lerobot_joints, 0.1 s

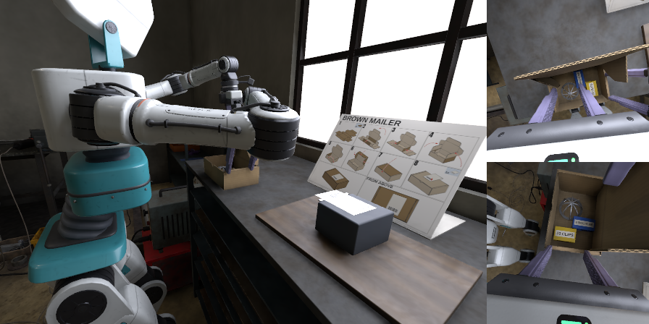R joints 84 39 -77 107 96 -81 -21, 436 -64 80, 1 36 -93, 100 -3 0, 80. L joints 106 23 -85 88 100 -100 59, 486 84 181, 9 0 -100, -12 -99 -1, 55. Torso joints 342. Base. Camera 68 -731 324, 48 83 -28, 87 -49 1
{"right_j1.pos": 84.4, "right_j2.pos": 39.2, "right_j3.pos": -76.8, "right_j4.pos": 107.1, "right_j5.pos": 96.2, "right_j6.pos": -80.6, "right_j7.pos": -20.8, "right_grip.pos": 63, "left_j1.pos": 106.5, "left_j2.pos": 23.2, "left_j3.pos": -84.9, "left_j4.pos": 87.6, "left_j5.pos": 100.1, "left_j6.pos": -99.7, "left_j7.pos": 58.8, "left_grip.pos": 43, "t1.pos": 341.7, "forward.pos": 0.0, "left.pos": 0.0, "turn_left.pos": 0.0}

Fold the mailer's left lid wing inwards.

{"right_j1.pos": 83.9, "right_j2.pos": 38.6, "right_j3.pos": -77.9, "right_j4.pos": 107.0, "right_j5.pos": 95.0, "right_j6.pos": -80.5, "right_j7.pos": -20.5, "right_grip.pos": 63, "left_j1.pos": 108.2, "left_j2.pos": 25.4, "left_j3.pos": -82.8, "left_j4.pos": 89.9, "left_j5.pos": 102.2, "left_j6.pos": -102.5, "left_j7.pos": 52.1, "left_grip.pos": 43, "t1.pos": 341.0, "forward.pos": 0.1, "left.pos": 0.0, "turn_left.pos": 0.0}
